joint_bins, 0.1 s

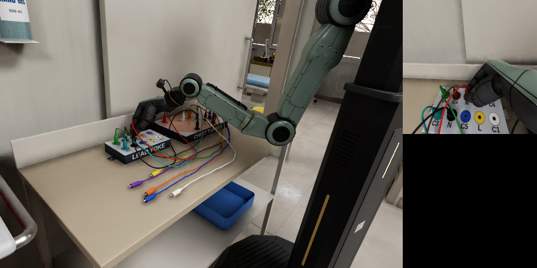R joints -54 8 109 -6 -70 60, 422 496 67, -11 58 -81, 99 12 -5, 0, tips 19 45 148, 22 69 151, 8 54 75, -13 51 67. Torso joints 608. Base. Camera -378 748 424, 76 -51 -40, -52 -85 9

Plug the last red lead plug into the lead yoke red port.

128 128 127 128 129 128 0 128 129 127 128 127 127 128 128 128 128 128 128 128 128 128 128
